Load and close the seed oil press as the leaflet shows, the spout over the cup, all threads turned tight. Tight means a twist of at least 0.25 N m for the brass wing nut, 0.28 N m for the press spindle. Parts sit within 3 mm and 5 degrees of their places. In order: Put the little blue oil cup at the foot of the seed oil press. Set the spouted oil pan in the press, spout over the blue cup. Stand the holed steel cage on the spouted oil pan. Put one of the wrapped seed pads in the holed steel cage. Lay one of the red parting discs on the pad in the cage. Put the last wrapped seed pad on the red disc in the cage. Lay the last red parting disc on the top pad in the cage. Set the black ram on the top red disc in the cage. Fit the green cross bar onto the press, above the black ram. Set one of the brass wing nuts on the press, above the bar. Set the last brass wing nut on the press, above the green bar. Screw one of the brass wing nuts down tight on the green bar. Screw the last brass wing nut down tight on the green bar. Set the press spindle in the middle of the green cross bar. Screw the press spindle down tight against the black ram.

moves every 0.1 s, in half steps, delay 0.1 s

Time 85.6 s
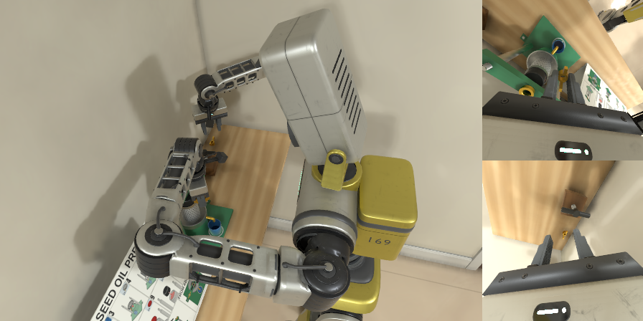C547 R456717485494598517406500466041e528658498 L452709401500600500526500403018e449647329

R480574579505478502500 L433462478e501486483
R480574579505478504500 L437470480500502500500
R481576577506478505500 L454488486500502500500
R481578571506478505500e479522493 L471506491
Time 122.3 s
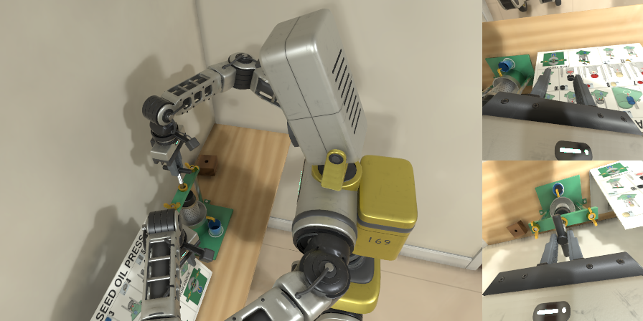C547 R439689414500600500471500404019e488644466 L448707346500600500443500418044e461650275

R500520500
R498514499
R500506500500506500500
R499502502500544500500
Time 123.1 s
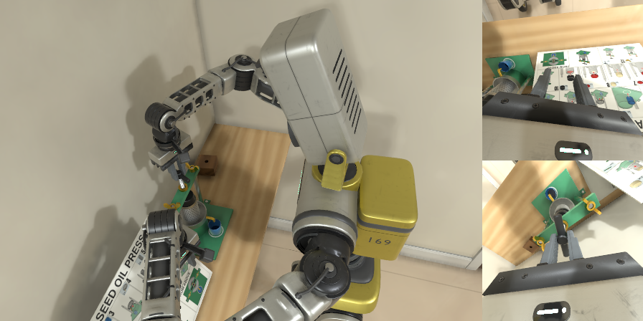C547 R439694414500600500427500431019e488645467 L448707346500600500443500418044e461650275

R499502502500604500500
R499502502500604500500
R499504502500596500513
R499504502500560500500e503490499
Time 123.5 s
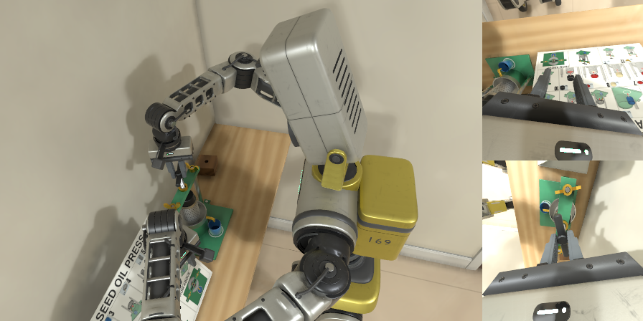C547 R439694414500600500400500503019e488643467 L448707346500600500443500418044e461650275

hold
hold
R501494498
R500474500
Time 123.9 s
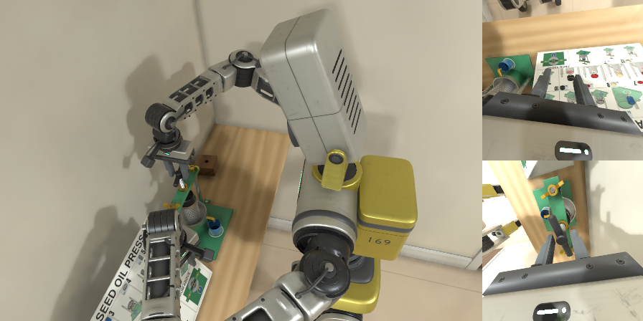C547 R439694414500600500404500529032e489642467 L448707346500600500443500418044e461650275

R495456502
R472468509
R450490519500500500468
R460500515
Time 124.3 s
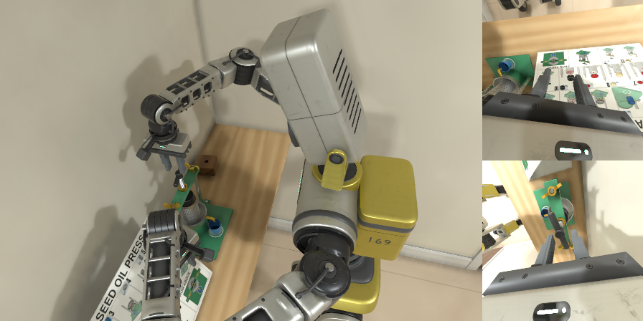C547 R437688415500600500404500529032e488640465 L448707346500600500443500418044e461650275

hold
R500500500
R500506500
R498536499
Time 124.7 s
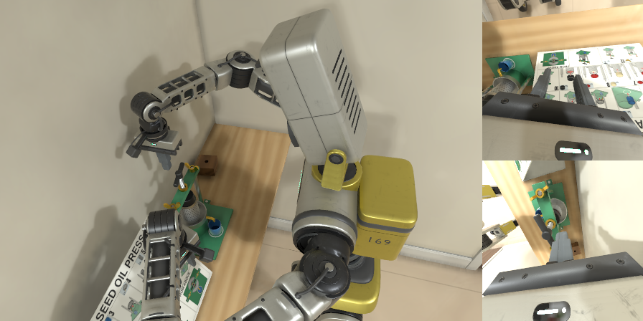C547 R432688417500600500404500529000e487640463 L448707346500600500443500418044e461650275

R503560503
R523544526500490500500
R547514541500480500500
R567500522500478500500
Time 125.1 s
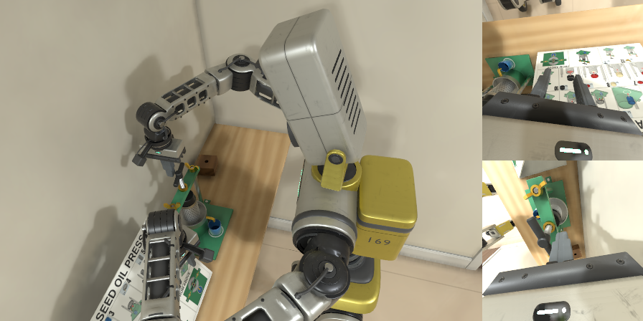C547 R433697419500600500403500526000e488644466 L448707346500600500443500418044e461650275

R573498485500478500500
R554498448501476498500
R522498427501476498500e474490464
R481500426500476500500e460492442
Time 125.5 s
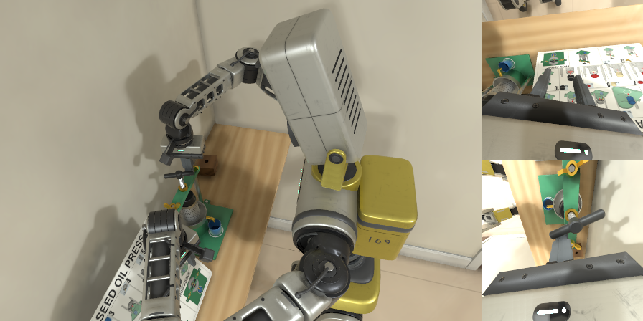C547 R447697417500600500400500508000e493644473 L448707346500600500443500418044e461650275

R448500441498476499500e457500435
R429500477498476499500
R423500516499478502500
R445500554499478502500
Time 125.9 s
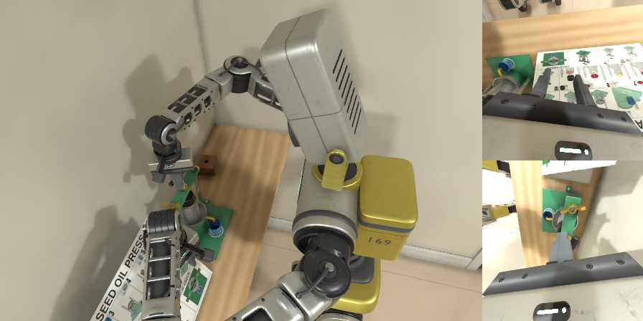C547 R438697406500600500401500490000e485644461 L448707346500600500443500418044e461650275

R477502575500476500500
R516500575502478501500
R552500559502478501500
R573500522500476500500
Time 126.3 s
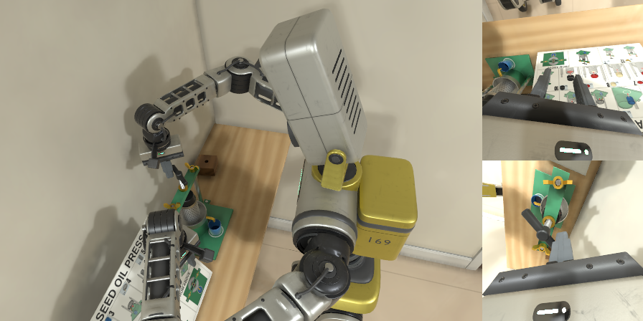C547 R433697419500600500404500473000e487646466 L448707346500600500443500418044e461650275

R577500484500476500500
R554498448500476500500
R522498427501476498500
R484500425501476498500
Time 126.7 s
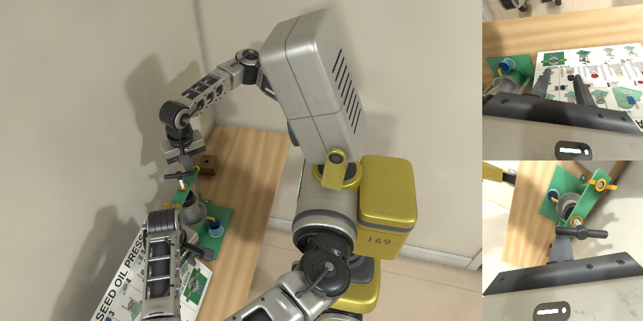C547 R447697417499600500410499456000e493645473 L448707346500600500443500418044e461650275

R448500439498478499500
R427500476498478499500e470500449
R425500516500476500500
R451500550499476502500
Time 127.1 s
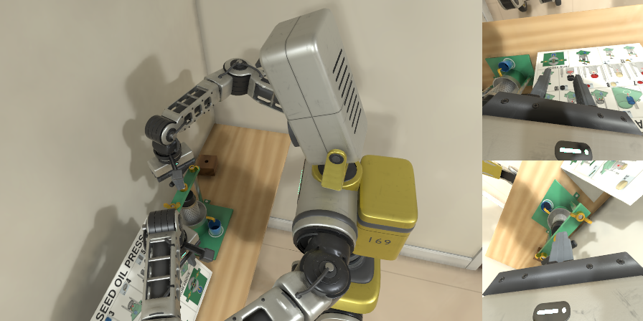C547 R438697406501600500420501440000e484645461 L448707346500600500443500418044e461650275

R480502568499480502500
R495500550501488503500
R500500520
R501500503
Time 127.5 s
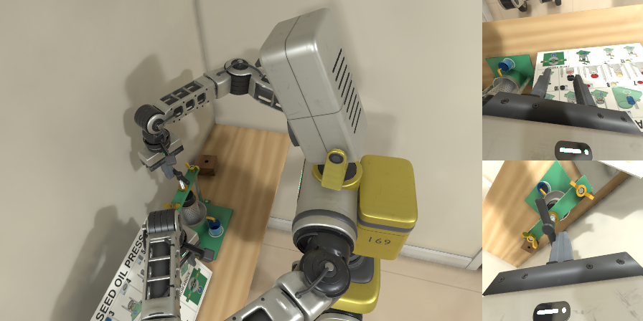C547 R431697416500600500429500429000e486646464 L448707346500600500443500418044e461650275

hold
R505500504500498500500
R523500526500490500500
R546500543501482498500
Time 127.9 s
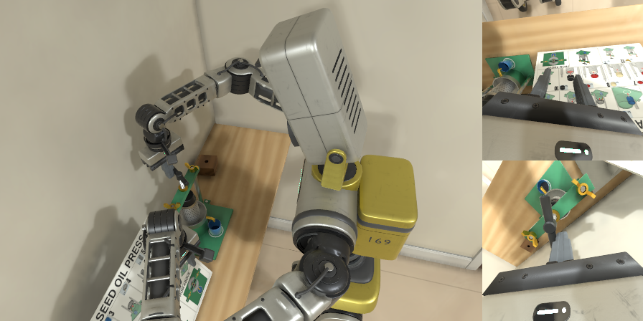C547 R432697417499600500430500429000e486646464 L448707346500600500443500418044e461650275

R567500526501478498500
R574500487500476500500
R554500448500476500500
R523500425499476497500
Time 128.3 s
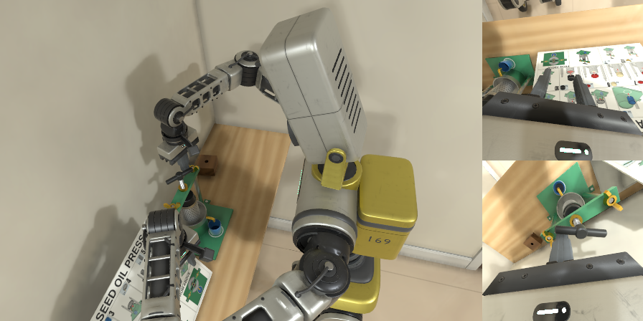C547 R444697421499600500442500419000e493647474 L448707346500600500443500418044e461650275

R482500424499476497500
R448500439500476500500
R429500477500476500500
R425500516500478500500
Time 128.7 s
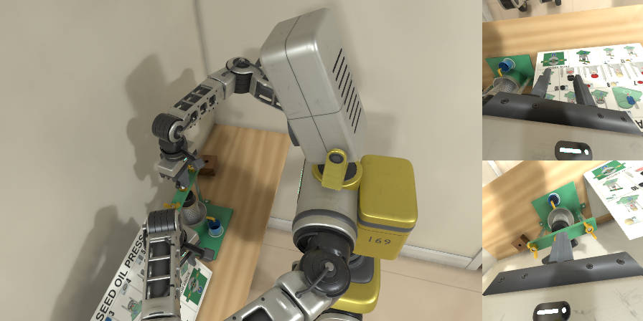C547 R442697406500600500458500409000e485647463 L448707346500600500443500418044e461650275

R443500553499478502500
R477500575499476502500
R518500576499476502500e536498560
R552500561500478500500
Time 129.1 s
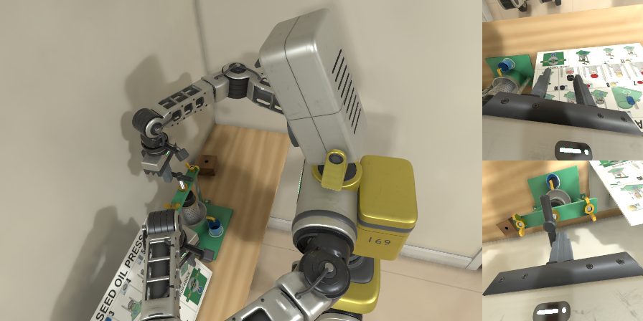C547 R431697415500600500475500403000e485648463 L448707346500600500443500418044e461650275

R572500521500478500500
R576498482500476500500
R556498449501476498500
R524500427501476498500
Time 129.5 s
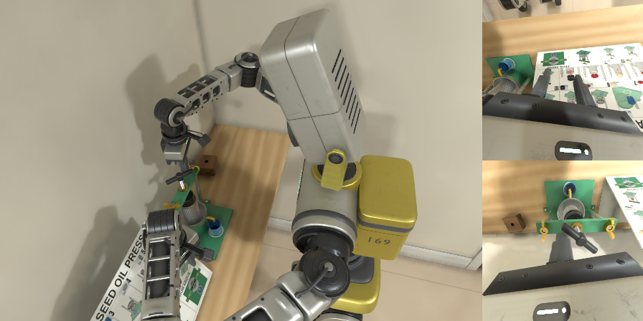C547 R444697420499600500493500400000e493648474 L448707346500600500443500418044e461650275

R482500424501476498500
R448500439498478499500
R432500480498478499500
R433496516499478502500
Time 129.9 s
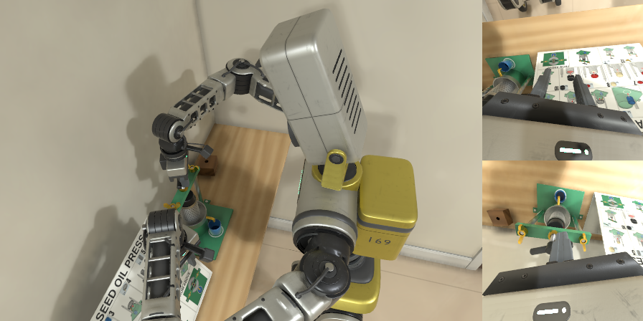C547 R442697406500600500510500401000e485648463 L448707346500600500443500418044e461650275

R458474520499486502500
R488454512
R521464521
R543488535500500500540
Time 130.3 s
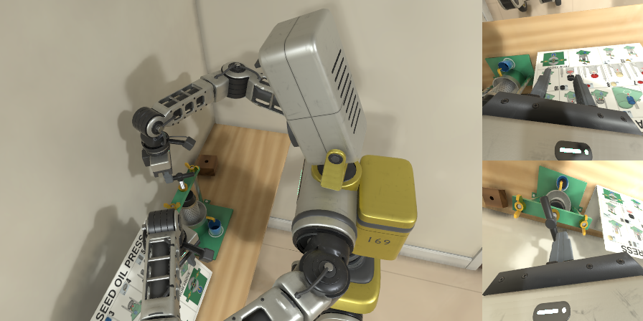C547 R433691409500600500521500402000e484646460 L448707346500600500443500418044e461650275

R532500527500500500540e523496537
R510500511500502500535e508490510
Re502496501
R499504497
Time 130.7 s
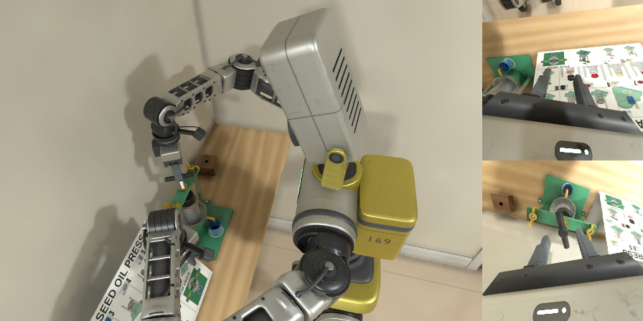C547 R439690414500600500521500402050e488644466 L448707346500600500443500418044e461650275

R500526500
R500544500
R500534500
R500516500500498500460
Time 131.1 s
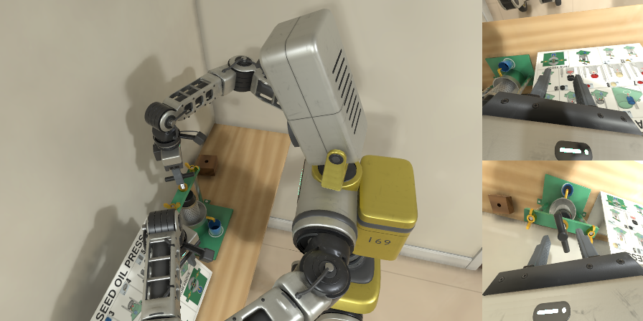C547 R439695414500600500520500402050e488647467 L448707346500600500443500418044e461651275

R500504500500498500460
R500500500500500500461
hold
R500500500500506500500
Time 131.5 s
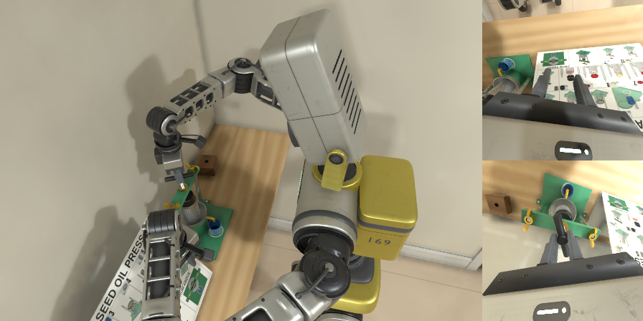C547 R439697414500600500521500402019e488648467 L448707346500600500443500418044e461650275

R500500500500536500500
R500500500500568500500
R500500500500582500500
R500500500500584500500
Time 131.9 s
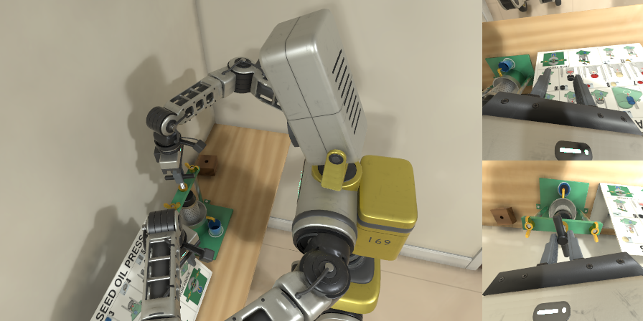C547 R439697414500600500495500400019e488648467 L448707346500600500443500418044e461650275

R500500500500584500500
R500500500500580500500
R500500500500552500500
hold
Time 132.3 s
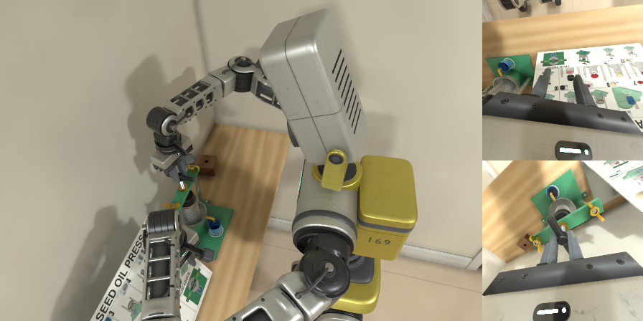C547 R439697414500600500439500420021e488647467 L448707346500600500443500418044e461651275

hold
R499500502500508500500
R499500502500508500524
hold
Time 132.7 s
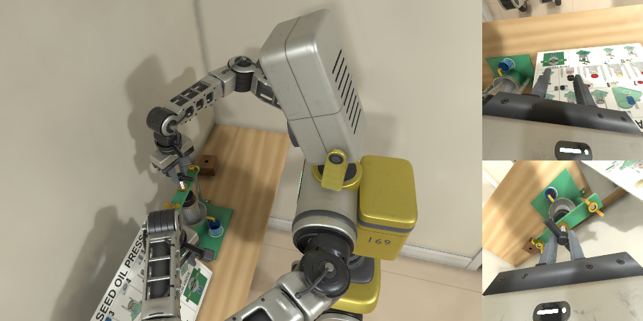C547 R439697414500600500434500425022e488647467 L448707346500600500443500418044e461651275

hold
hold
R501494498e501488498
R501464498
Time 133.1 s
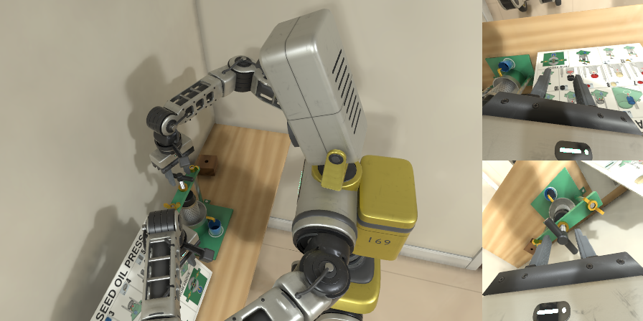C547 R439697414500600500432500427046e488647467 L448707346500600500443500418044e461651275

R504436500
R524430504
R550438511500500500540
R578466518500500500540
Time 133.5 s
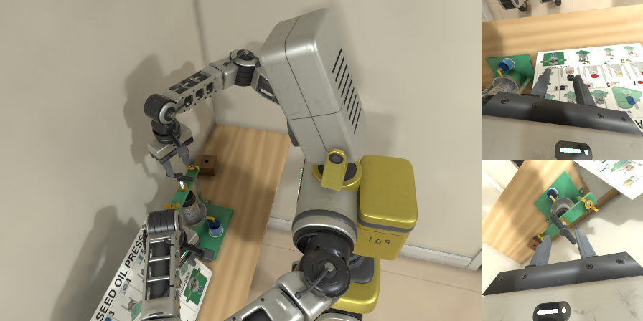C547 R441686414500600500432500427046e490641467 L448707346500600500443500418044e461650275

R598496520500500500540
R608508523501500498534
R610510523e559502555
R611512522e560502551
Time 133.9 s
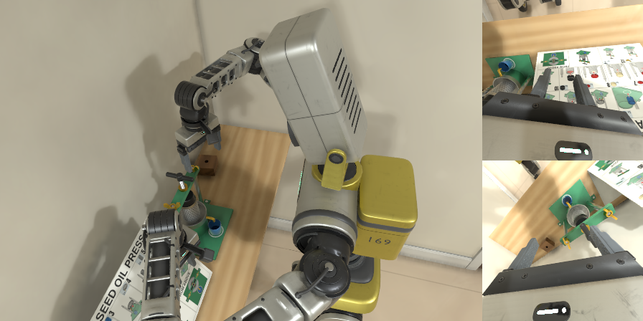C547 R461682418499600500432500427110e500639478 L448707346500600500443500418044e461650275

R605516521e558506546
R580530517
R552540510
R525530503
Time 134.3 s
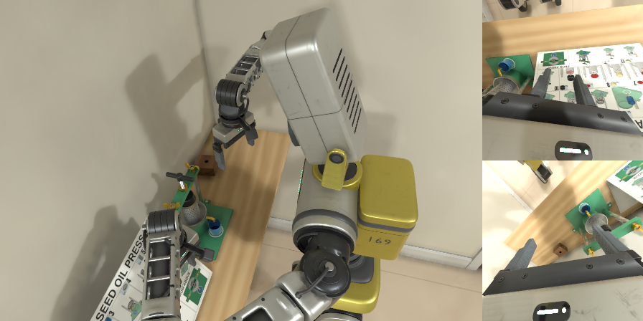C547 R483686423499600500432500427110e512641488 L448707346500600500443500418044e461650275

hold
hold
R500500500
hold
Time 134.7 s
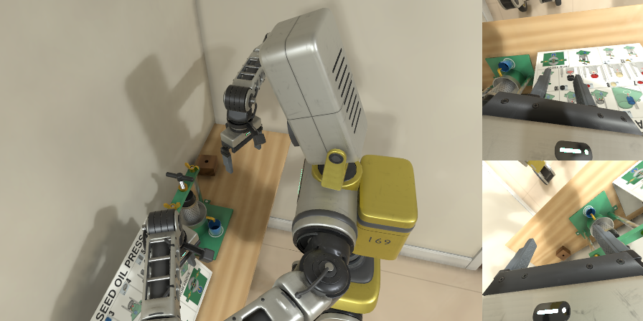C547 R486690423500600500432500427110e513642489 L448707346500600500443500418044e461650275

hold
hold
hold
hold
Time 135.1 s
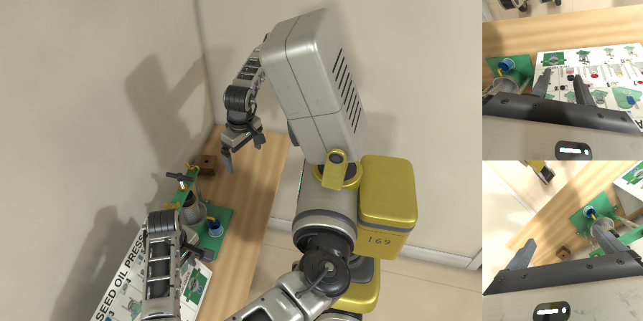C547 R486690423500600500432500427110e513643489 L448707346500600500443500418044e461650275

hold
hold
hold
hold
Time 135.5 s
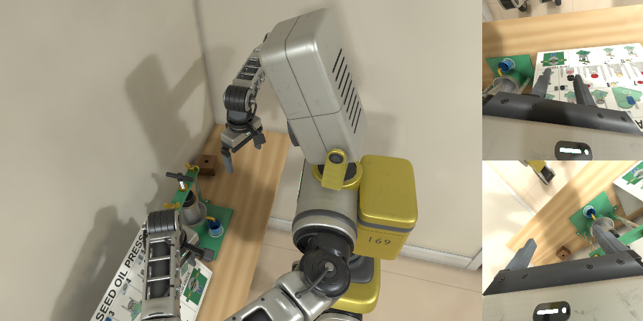C547 R486690423500600500432500427110e513643489 L448707346500600500443500418044e461650275

done
